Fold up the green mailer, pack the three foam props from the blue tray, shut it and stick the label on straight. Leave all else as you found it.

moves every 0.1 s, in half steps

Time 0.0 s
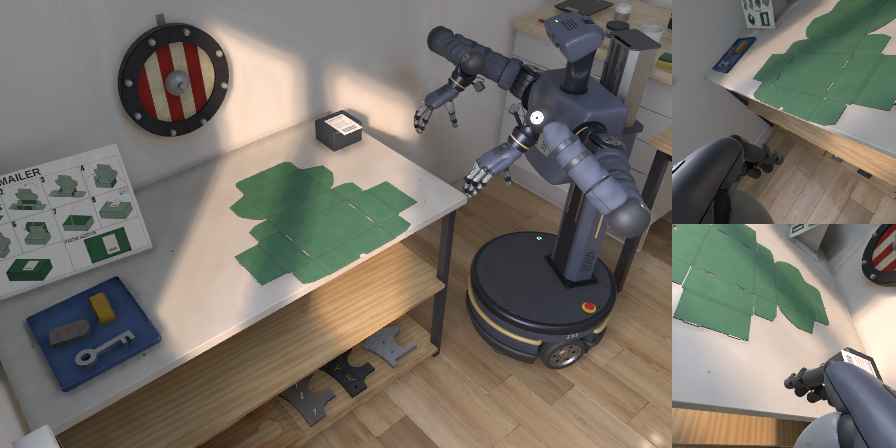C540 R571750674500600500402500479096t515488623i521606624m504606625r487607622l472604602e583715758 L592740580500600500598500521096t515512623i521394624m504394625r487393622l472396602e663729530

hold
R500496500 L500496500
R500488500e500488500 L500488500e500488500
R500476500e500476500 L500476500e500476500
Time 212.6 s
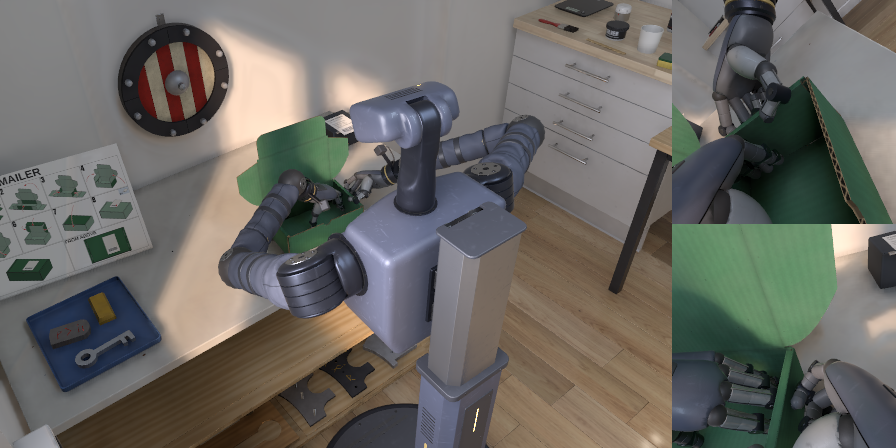C540 R499769606436564457456515588028t535516607i518572599m506544573r490541565l479539558e612705587 L484777598498599513429508430096t515511623i521394624m504393625r488393622l472396603e437736504

hold
L523506507t500497501
Lt500496501
Lm507480493
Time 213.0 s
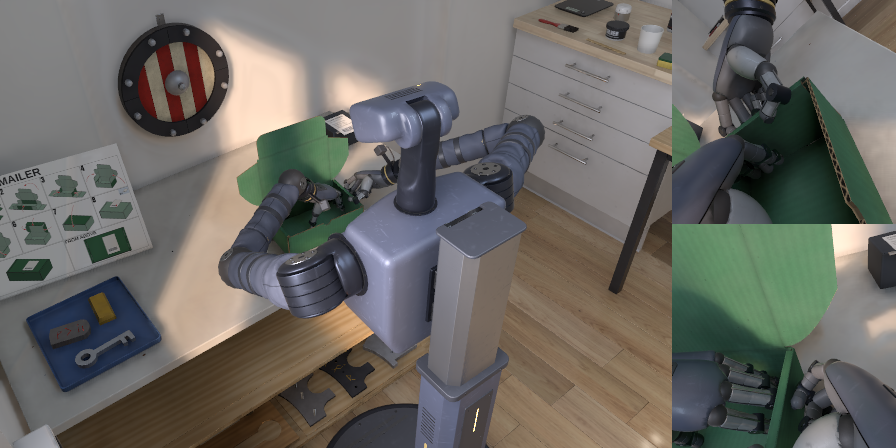C540 R499769606436564457456515588028t535516607i518572599m506544573r490541565l479539558e612705587 L484777598498599513429508430096t515511623i521394624m504394626r488393622l472396603e437736504

Lt500496501
Lt500497501
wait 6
Lt501497500
hold
hold
Lt501497501
hold
Lm508480493
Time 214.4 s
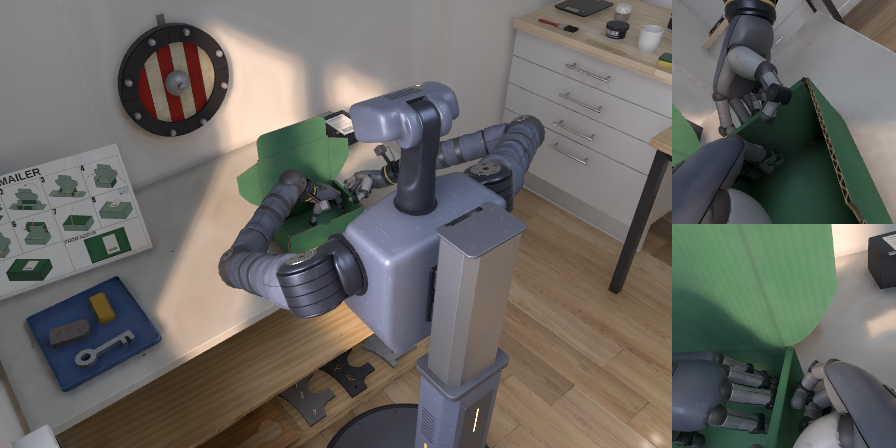C540 R499769606436564457456515588028t535516607i518572599m506544573r490541565l479539558e612705586 L484777598498599513429508430096t515510623i521394624m504394626r488393622l472396603e437736504

L522506506
hold
hold
hold
Lt501498500
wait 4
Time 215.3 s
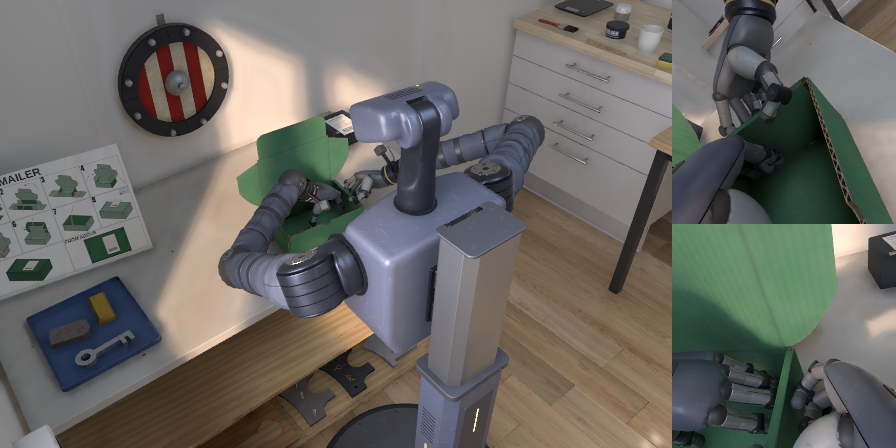C540 R499769606436564457456515588028t535515607i518572599m506544573r490541565l479539558e612705586 L484777598498599513429508430096t516510622i521394624m504394626r488393622l472396603e437736504

hold
hold
Lt500498501
hold
Lm507480492
Lt500498500
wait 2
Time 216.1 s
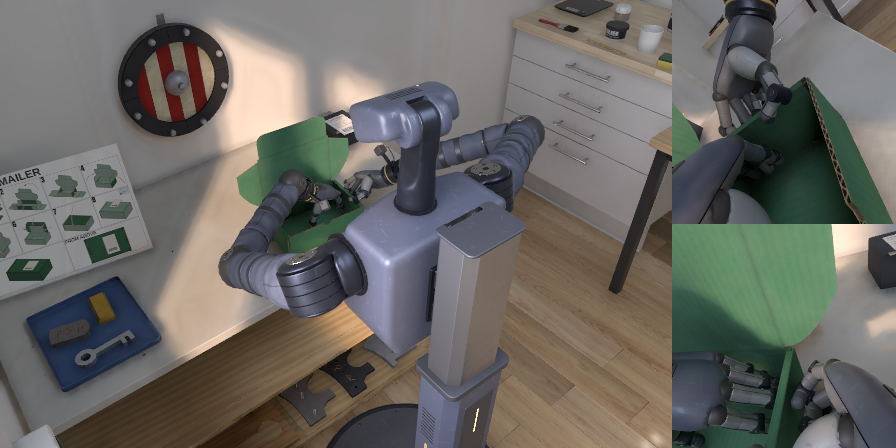C540 R499769606436564457456515588028t535515607i518572599m506544573r490541565l479539558e612705586 L484777598498599513429508430096t515510622i521394624m504395626r488393622l472396603e437736504

Lt500497501
R489540477504488500500
hold
Lm507479492
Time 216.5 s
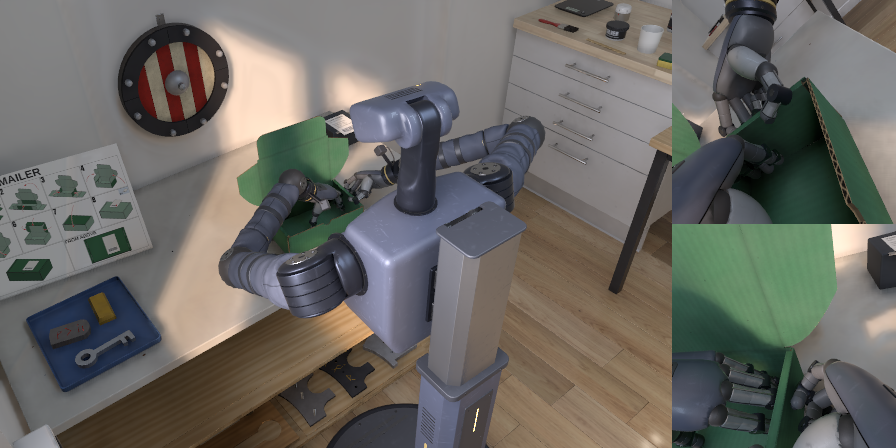C540 R499769606436564458456515589028t535515607i518572599m506544573r490541565l479539558e612705586 L484777598498599513429508430096t515510623i521394624m504395626r488393622l472396603e437736504

hold
Lm507478492
hold
Lt501498500
hold
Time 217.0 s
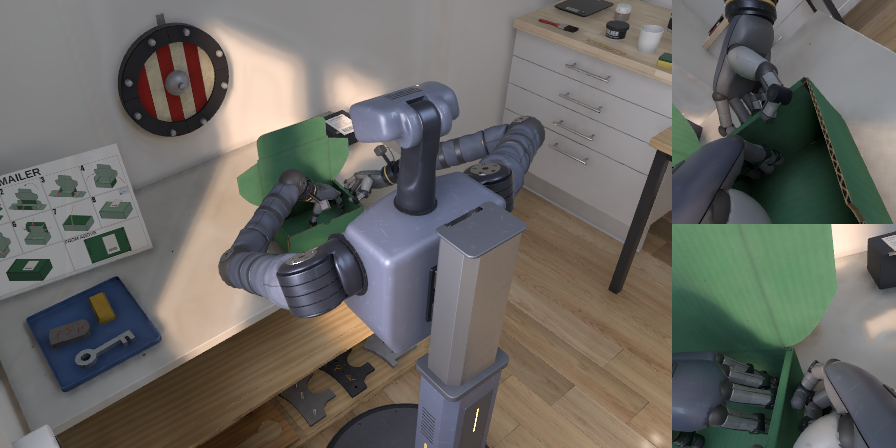C540 R499769606436564458456515589028t535515607i518572599m506544573r490541565l479539558e612705586 L484777598498599513429508430096t515510623i521394624m504395626r488393622l472396603e437736504

hold
Lt501497501
hold
hold
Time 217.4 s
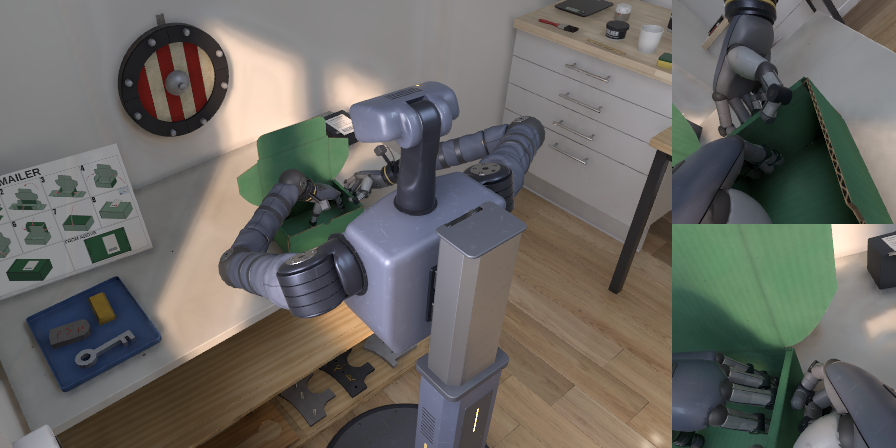C540 R499769606436564458456515589028t535515607i518572599m506544573r490541565l479539558e612705586 L484777598498599513429507430096t515510623i521394624m504394626r488393622l472396603e437736504

R489540477504486500500
hold
hold
hold
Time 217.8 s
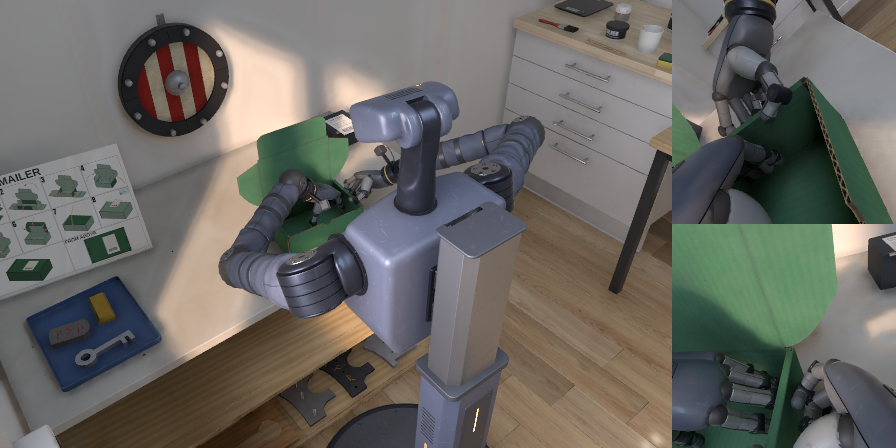C540 R499769606436564457456515588028t535515606i518572599m506544573r490541565l479539558e612705586 L484777598498599513429507430096t515510623i521394624m504394626r488393622l472396603e437736504

R498506486488498492500 L513508502499508497500t500498500m507477491
R511474492474504485500t484501500i499503507 L503510495501508494500
R522452500482500491500t487500500m500500501l500500501 L494514490502506492500t500498501
R532442507t493498502i498506509r500500501 L487516489503506490500m505483493
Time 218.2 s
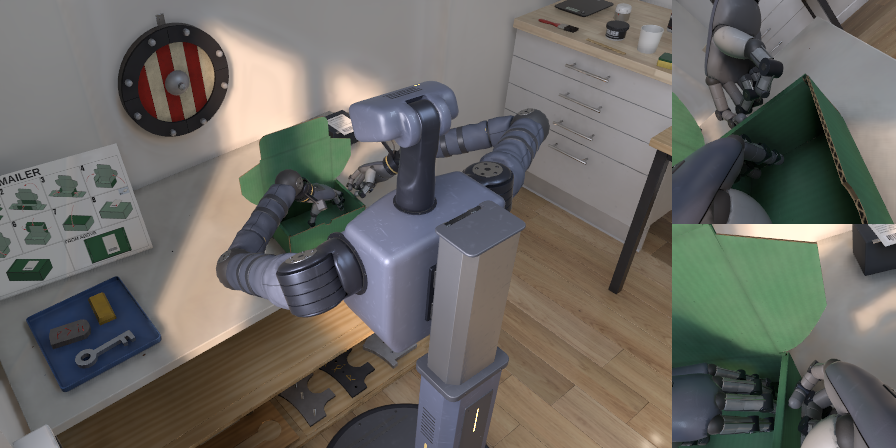C540 R503762606439563452462530587029t519516608i517576606m506544573r490541565l479539559e614700586 L483777597502599512428510431096t515507623i521394624m509382622r488393622l472396603e436737503

R548450526505490513500t495496505i499506508m500500501 L491518491m504490495
R559458544510490525500t496497502i499504504m500500501 L495520497t501501500m500496498
R566462552513490529500t497495506i500505506e556522454 L496522498m499501500
R565462550513490529500e547522458 Lt501503499m498503501
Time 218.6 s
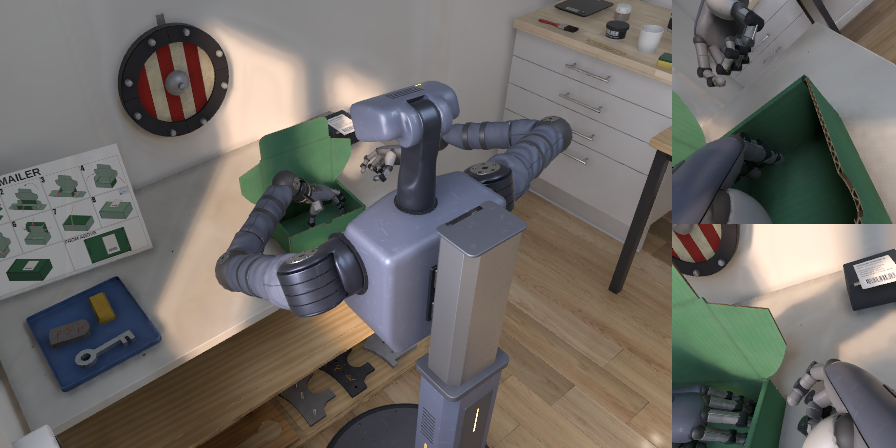C540 R517751615432556452452516586039t516510614i515584616m506544574r490541566l479539559e626701578 L483776597503599512427511432096t515505624i521394624m509379620r488393622l472396603e435737502

R542476532508492520500e525512477 Lm497506502
R511490514t500499502 Lm499508503
Lt503501500m498508503
Lt503501500m497508503
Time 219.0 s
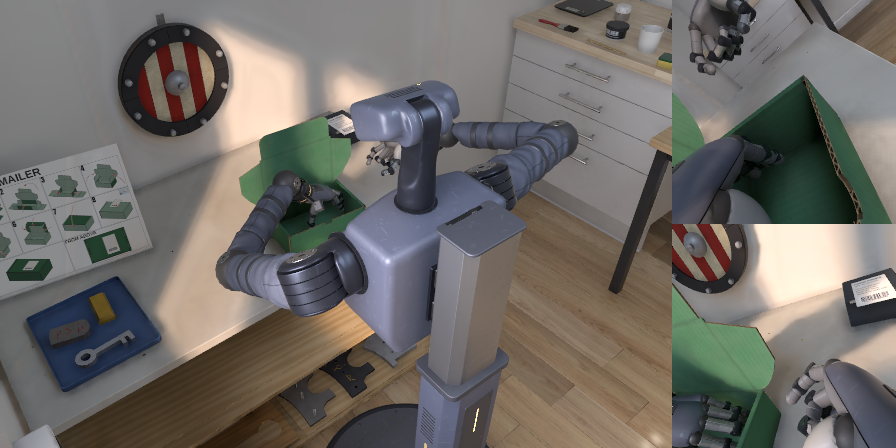C540 R520749618430553452449510585041t516508617i515585618m506544574r490541566l479539559e629702575 L483777597503599512427510433096t515506623i521394624m506388624r488393622l472396603e435737502

Lt503502500m497506502
hold
R498502499
Lm500501500
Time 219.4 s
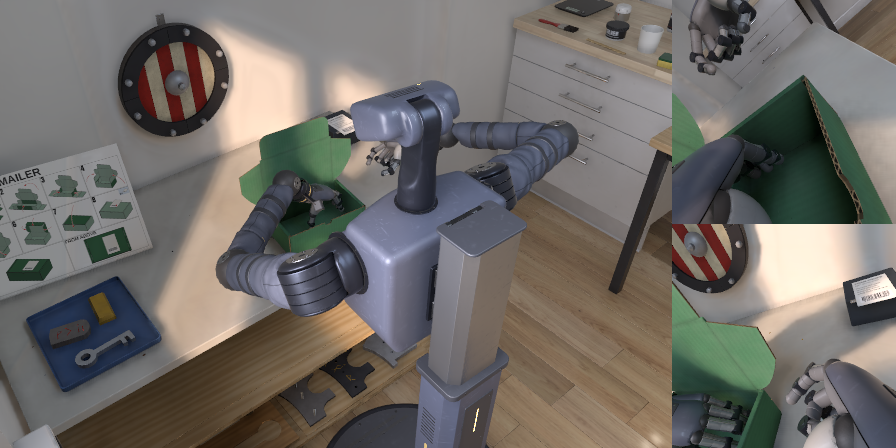C540 R520749617430553452449510585041t516508617i515585618m506544574r490541566l479539559e629702575 L483777597503599512427510433096t515506623i521394624m504393625r488393622l472396603e435737502

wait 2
R497502501 Lt503502499
hold
Lt504502500
Ri500501501m500500501
Rt500495504i501506505m499501512r499500503l500499501 Lt504502500
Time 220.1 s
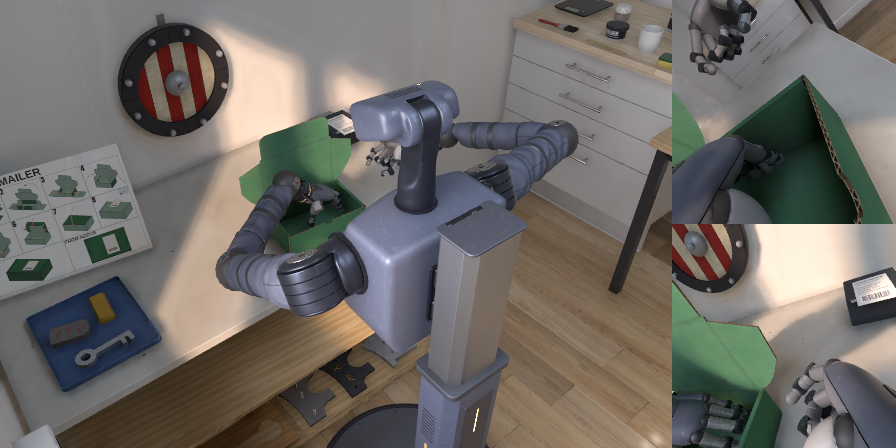C540 R520749617430553452449510585041t516508617i515586618m506544574r490541566l479539559e629702575 L483777597503599512427510433096t515506623i521394624m504393625r488393622l472396603e435737502

Rt501489506i503513507m498514534r499501525l501497515
Rt500484506i505517505m498537546r496526551l499509538
Rt499486502i505513501m499557536r496552551l494541546
Rt500491500m500542516r498563528l491561528 L495520497
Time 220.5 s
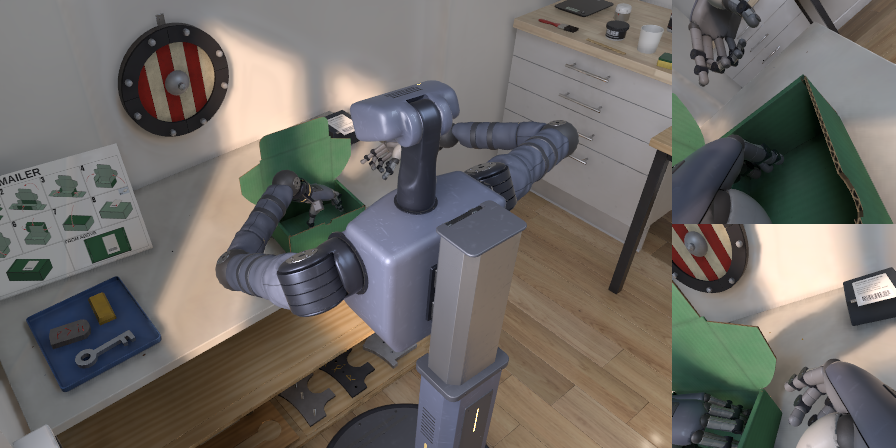C540 R520749617430553452449510585085t516492624i520605624m504578623r487563617l478549599e629702575 L483777597503599512427510433096t516506623i521394624m504393625r488393622l472396603e435737502

Rt500496499m500524501r501542505l494551506
Rm500512499l499528494
Rr501506498l501511495
Rl500505497
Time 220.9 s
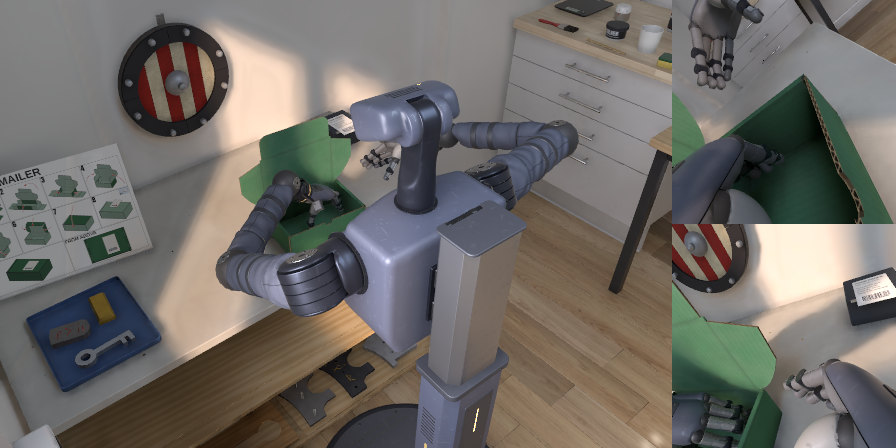C540 R520749617430553452449510585096t516488623i521604625m504606625r488605622l472602604e629702575 L483777597503599512427510433096t516507623i521394624m504393625r488393622l472396603e435737502

Lt504502500
hold
hold
hold
hold
hold
Lt503502500
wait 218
R489500522501500503500t500502501i500499500m500497500r500497500l500501499 L482502487499498497500t503499500i500502501m500503500r500503500l500501501
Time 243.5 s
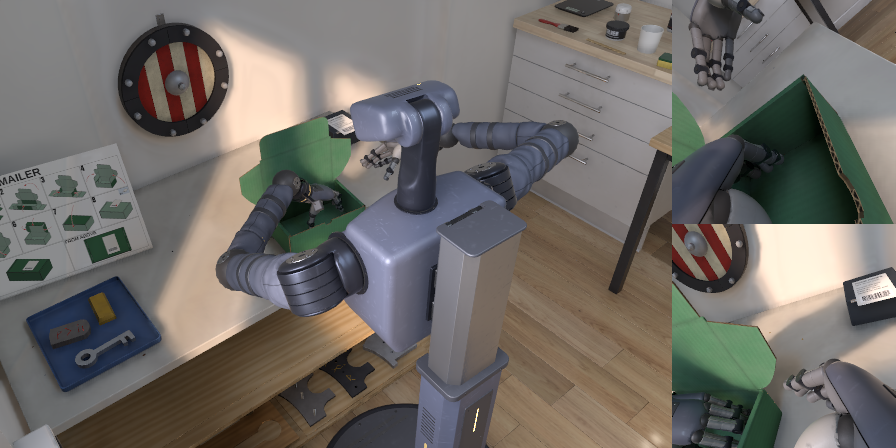C540 R520749617430553452449510585096t516488623i521604625m504607625r488607621l472601604e629702575 L483777597503599512427510433096t516507623i521394624m504393625r488393622l472396603e436737503

R479498543499500506500t499505501i500497500m500495500r500495500l500499500 L466488474496494498500
R475498550499500506500t500508502i500499500m500499500 L451488463489486499500t501500500r500502500
R476496549501502507500t500514503i500499501m500499501r500496500l499500500 L449504450481482502500t498503501
R480496546503502508500t500503500i500502499m500495500r500497500 L465526463486488502500t497503501
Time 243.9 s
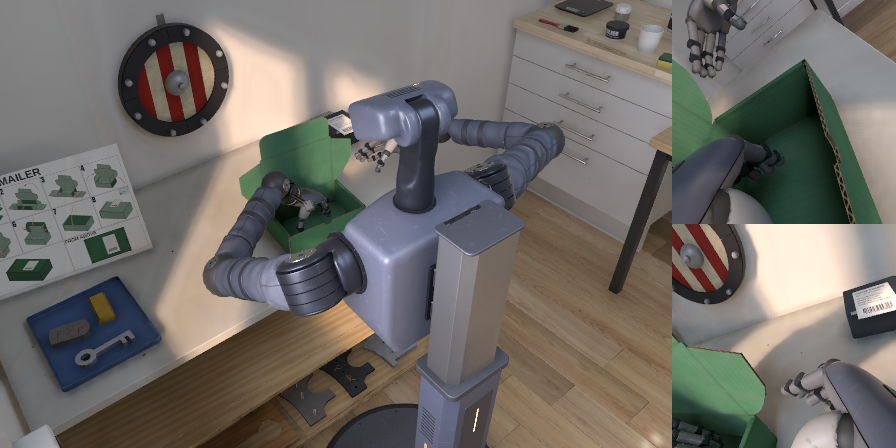C540 R515748627427549452449508585090t515496625i521598627m504604625r488601621l473597606e622707580 L473776588501600503433503426096t518507624i521396625m504396625r488396622l472397603e429736496

R482496547501500507500t500500499i500501499m500495500r500495500l499500500 L484540483493494501500t497502500
R480500550501500507500i500498499m500496500 L495530496
R477500551501502507500m500495500r499494500l500498501
R475500552501502507500t500501499i500496500e455536518 L495528497m500501501
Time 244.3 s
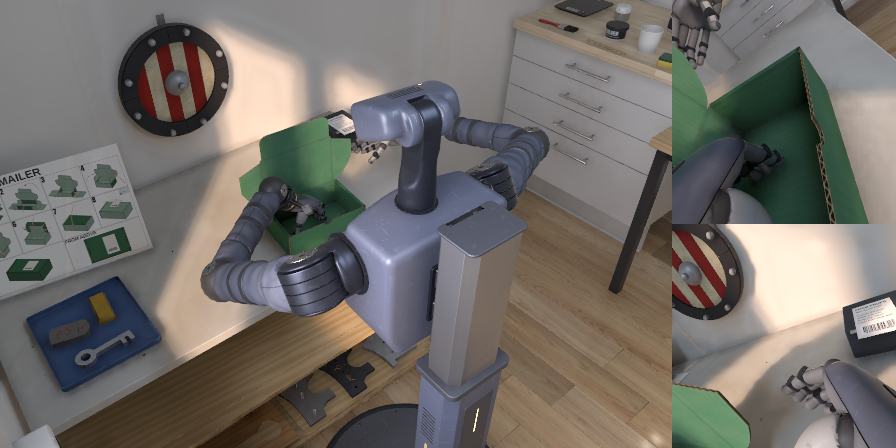C540 R511747638424545453449504586085t515497625i521596626m504598625r488596621l473595607e614712584 L472778586501600502435502424096t515510623i521396625m504396624r488396622l472397603e428737495

R473500551501500507500t500504500i500496500m500495500r500495500l500498501e452538517
R471504546499500506500t500505500i500496500m500495500e450528516 Lm500501502
R466500537500502504500t500505500i500496500m500495500r500496500l500497501e453522515
R463502517501502503500t500505500i500496500m500496500 Lm499502502
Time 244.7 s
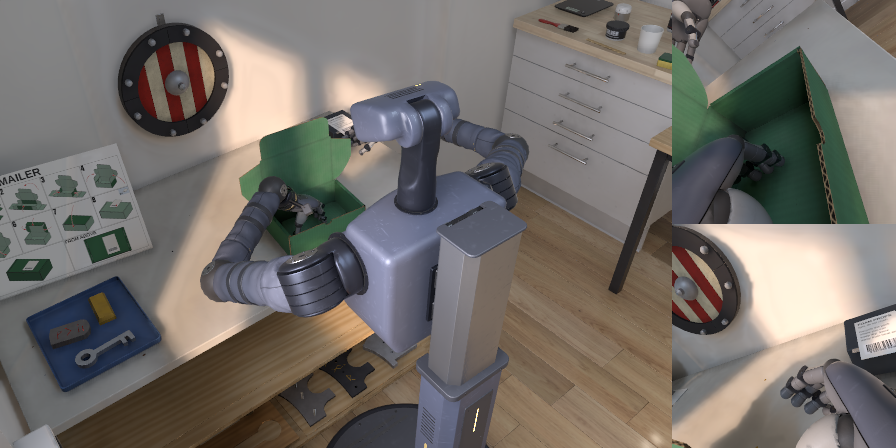C540 R505746647422541453448501586074t515502624i521592626m504591625r488591621l473592608e603719587 L472778586501600502435502424096t515510623i521396625m504396624r488396622l472397603e428737495

R460506500501500503500t500507500 Lm499502502
R453508482t500517500i500492500m500495500
R451512463t500504500i500496500r500496500l500496501
R483516443t500501500i500499500m500499500 Lt500499500
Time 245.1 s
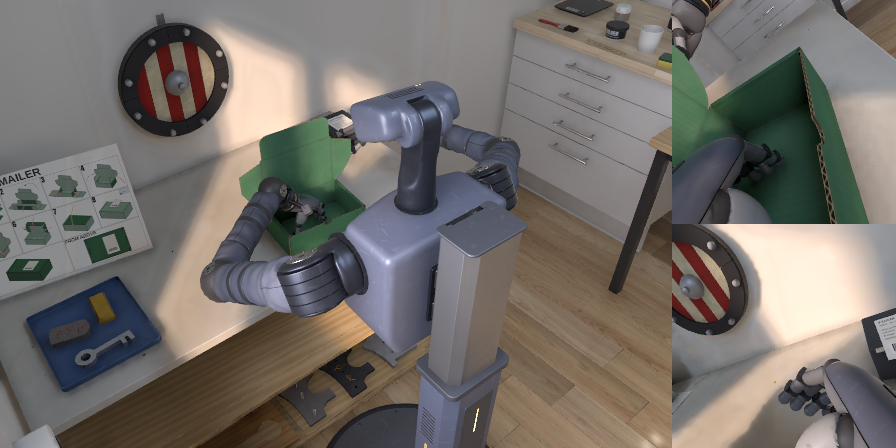C540 R495748643422541453448500586056t515514625i521585626m504586625r487588621l472590609e600721588 L472778586501600502435503424096t515510623i521396625m504396625r488396622l472397603e428737495

R520516432t500505500i500496500m500496500r500494500l500494500
R524512434t501514498i500492499m500495499 Lt499498500
R506508438t501521496i500487499m500492499r500495500l500496500 Lt500497500
R483498447t500493500i500499500m500497500 Lt500495501m499503502
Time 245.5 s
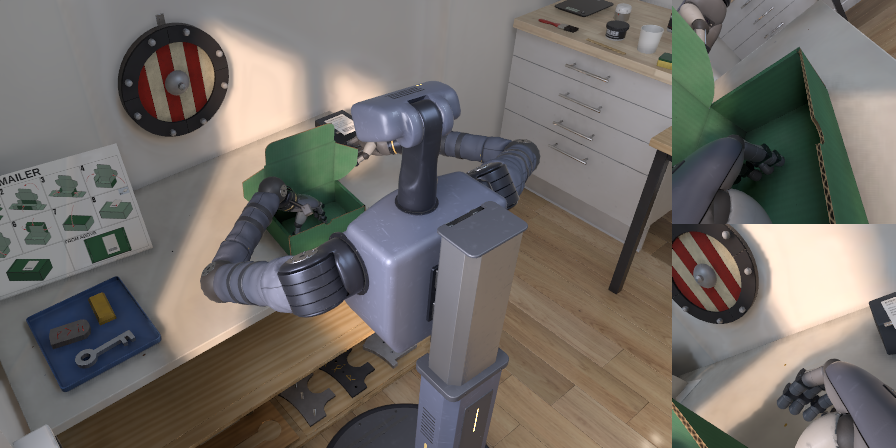C540 R498750628422541453449500586036t515528623i521577625m504580625r487582621l472583609e611720583 L472778586501600502435503424096t515510623i521396625m504396625r488396622l472397603e428738494

R467486457t500488502i500500501m500497501r500496500l500496500
R464478469
R465478481t502493502i500497500m500497500r500496500l500497500
R468478489t502501500i500498499m500500499r500496500l500497500
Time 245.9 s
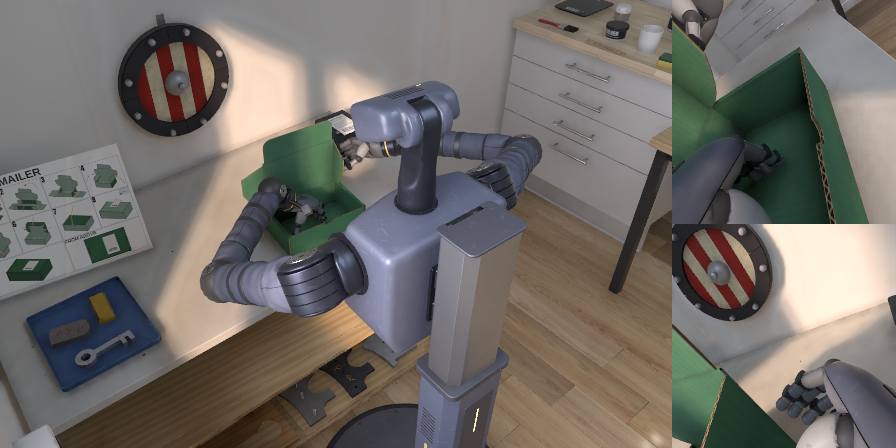C540 R492745620422541453448500586044t513518624i521577626m504577625r487578621l472579609e611717584 L472778586501600502435503424096t515510623i521396625m504396625r488396622l472397603e428738494

R470480494t503511498i500495499m500498499r500495500l500495500
R477488498t504524495i500490498m500495499r500496500
R484494501t504525493i500488498m500494499
R488496503t503525491i500486497m500493499l500499500 Lm499504502
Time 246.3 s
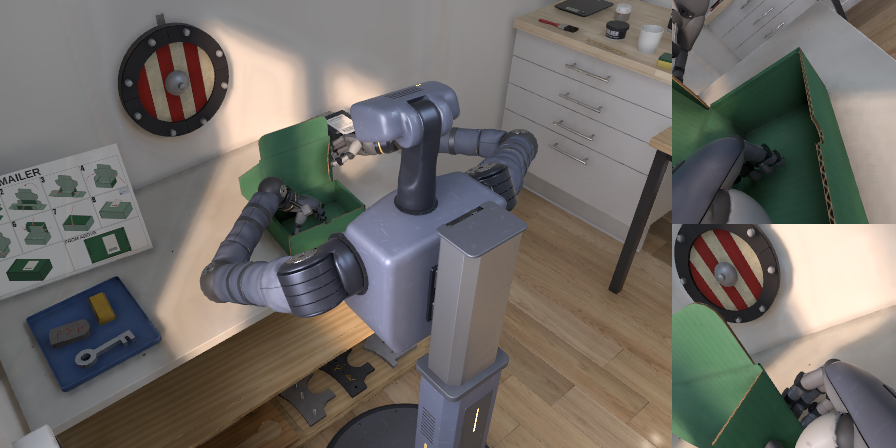C540 R488742619422541453448500586021t515535621i521569624m505573624r487572621l472575609e609714586 L472778586501600502435503424096t515510623i521396625m504396625r488396622l472397603e428737494

R488498503t502515494i500488497r500499500l500499500
R488496503t502513496i500484496m500493499r500495500l500494500
R488496503t502512497i500484496m500493499r500494500l500494500 Lm500504502
R489496504t503514495i500485496m500493499r500494500l500494500
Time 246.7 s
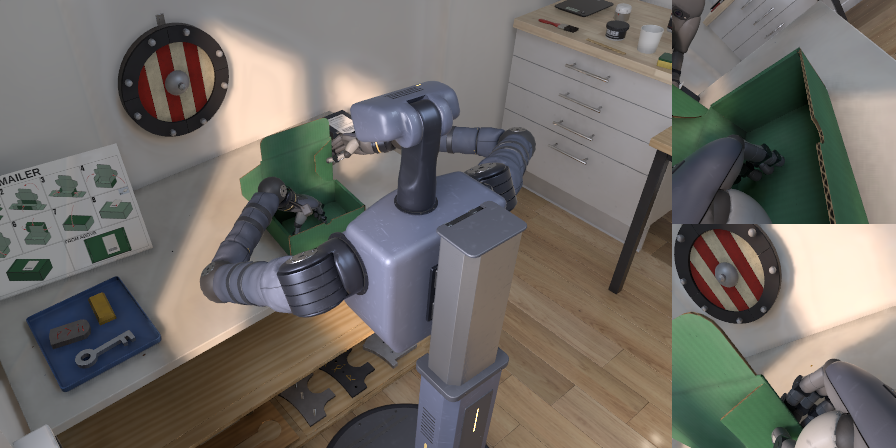C540 R486741619422541453448500586003t515545619i521560623m505565623r487568621l472570609e608714587 L472778586502600503435503424096t515510623i521396625m504396625r488396622l472397603e428738494

R489496504t503516493i500486496m500494499r500494500l500495500 Lm499505501
R489496504t504518491i499485494m500495499r500495500l500495500
R489498504t504520490i499483493m500494498r500496500l500496500 Lm500505501
R489498504t505522489i499482493m500494498r500497500l500497500
